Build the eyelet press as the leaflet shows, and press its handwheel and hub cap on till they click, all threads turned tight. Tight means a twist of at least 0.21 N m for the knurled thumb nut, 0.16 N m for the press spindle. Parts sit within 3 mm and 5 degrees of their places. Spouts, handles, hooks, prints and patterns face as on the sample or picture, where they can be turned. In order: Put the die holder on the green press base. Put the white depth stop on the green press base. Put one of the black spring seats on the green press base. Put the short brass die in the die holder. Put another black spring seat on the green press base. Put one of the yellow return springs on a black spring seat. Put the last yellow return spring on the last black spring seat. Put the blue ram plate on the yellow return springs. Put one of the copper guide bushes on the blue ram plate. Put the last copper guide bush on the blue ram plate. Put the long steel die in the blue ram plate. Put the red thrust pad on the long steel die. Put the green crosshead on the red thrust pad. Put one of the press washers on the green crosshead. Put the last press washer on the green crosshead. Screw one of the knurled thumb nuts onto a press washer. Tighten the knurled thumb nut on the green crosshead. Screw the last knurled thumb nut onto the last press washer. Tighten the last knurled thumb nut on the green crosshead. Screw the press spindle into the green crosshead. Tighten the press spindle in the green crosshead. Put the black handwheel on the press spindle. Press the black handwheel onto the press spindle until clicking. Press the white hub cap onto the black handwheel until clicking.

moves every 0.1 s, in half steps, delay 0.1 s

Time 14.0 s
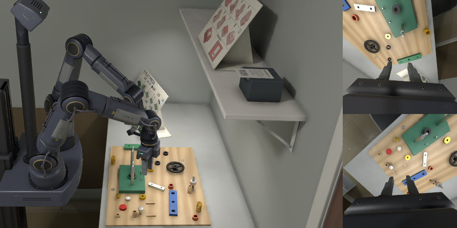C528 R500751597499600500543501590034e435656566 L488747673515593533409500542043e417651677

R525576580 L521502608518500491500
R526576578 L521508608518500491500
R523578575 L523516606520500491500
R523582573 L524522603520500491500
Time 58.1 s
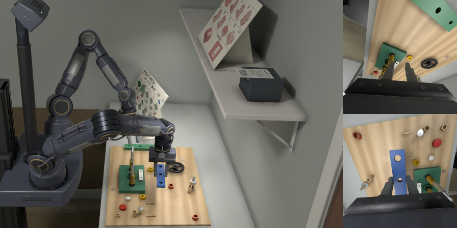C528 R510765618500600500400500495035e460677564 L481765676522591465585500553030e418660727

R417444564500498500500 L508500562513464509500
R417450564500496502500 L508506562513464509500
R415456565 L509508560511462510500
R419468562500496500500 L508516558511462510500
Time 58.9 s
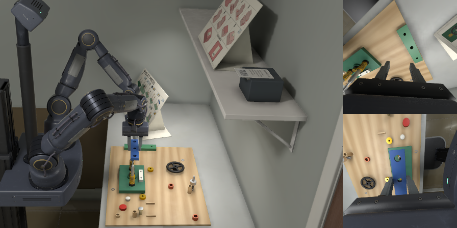C528 R482753640500600500400500492035e452666573 L485771699520597488549500587055e419658723

R494508501502498500500 L506540542505464513500
L505544536505464513500
L503544528505464513500
L501542518503462514500
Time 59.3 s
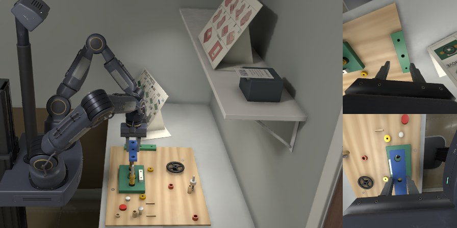C528 R481755641500600500400500491035e453666574 L486780707512599497525500597055e428662721

L501536510503464514500
L499532504502466514500
L500524500501470512500
L498516500500478508500
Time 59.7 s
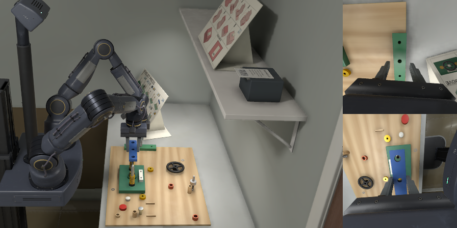C528 R481755641500600500400500491035e453666573 L487787709502600500500500600055e437666718

hold
hold
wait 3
R500500498
hold
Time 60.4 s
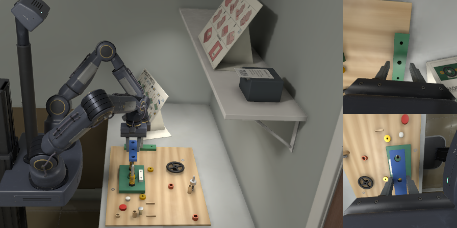C528 R481755641500600500400500491035e453666573 L487789709500600500493500600055e440668717

hold
hold
R498502499
R498508499
R500514498
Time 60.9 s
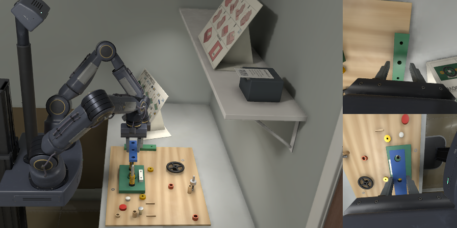C528 R481756640500600500400500491035e453667574 L487789709500600500493500600055e440668717

R498516499
R498524499
R498532499e520518505
R498532499
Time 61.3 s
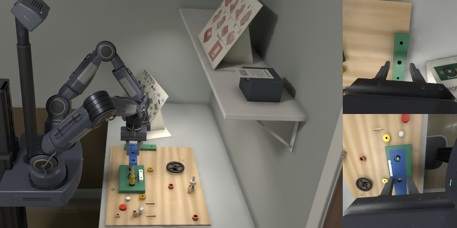C528 R481761640500600500400500491035e454668574 L487789709500600500493500600055e440668717

R498530500
R500532500
R498538499
R498544499500500500500
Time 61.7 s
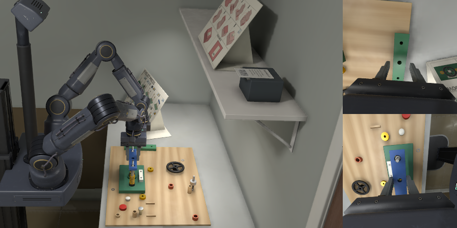C528 R481768640500600500400500491035e458671575 L487789709500600500493500600055e440668717

R498542499
R500532500
R498522500
R498510499
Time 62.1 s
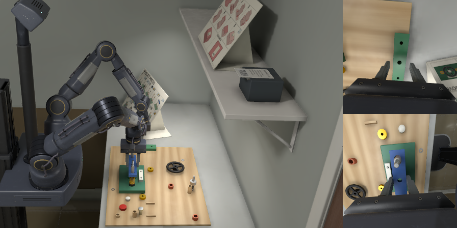C528 R482776640500600500400500491035e462675578 L487789709500600500493500600055e440668717

hold
hold
R498502499500500500510
R498502499500500500508
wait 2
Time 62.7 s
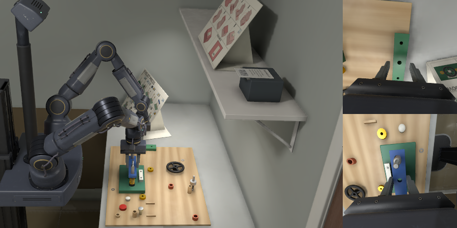C528 R481777640500600500400500491035e462675578 L487789709500600500493500600055e440668717

hold
hold
R498490499
R500478500
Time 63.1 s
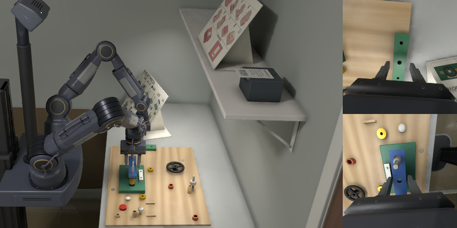C528 R481777640500600500400500491043e462675578 L487789709500600500493500600055e440668717

R510470499500502500500
R528470497500504500500
R556478492500508500500
R586486482500508500500
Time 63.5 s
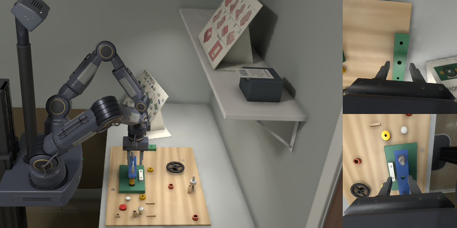C528 R485771640500600500400500493043e461673577 L487789709500600500493500600055e440668717

R603494474500508500497e529536491
R609500464500508500500
R605504457500508500500
R603508449500508498500
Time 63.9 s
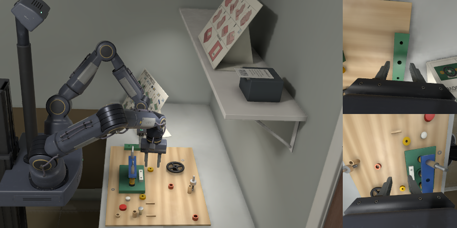C528 R506771634499600500400499499040e465679575 L487789709500600500493500600055e440668717

R599512442500506498500
R594516433500508498500
R588516426500508498500
R581518422500508498500
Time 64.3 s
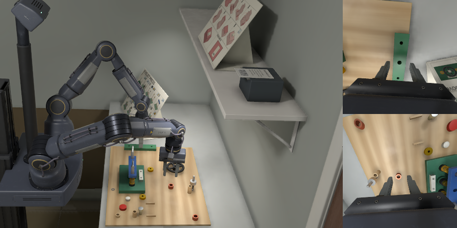C528 R527774622499600500400499504040e471688573 L487789709500600500493500600055e440668717

R576520417500506498500
R570522410500508500500e520554481
R564524403500508500500
R555528401500508498500
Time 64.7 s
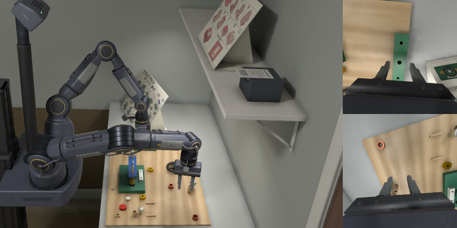C528 R542778605499600500400499509040e475697570 L487789709500600500493500600055e440668717

R544530406500508498500 L498500500
R534532413500508498500
R522532431500506498500
R511532454500506498500
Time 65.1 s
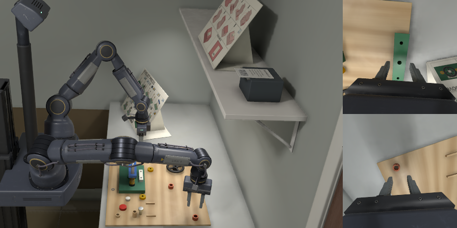C528 R552786584500600500401500515040e477708566 L487789709500600500493500600055e440668717

R503522479
R500512492500502500500
hold
hold
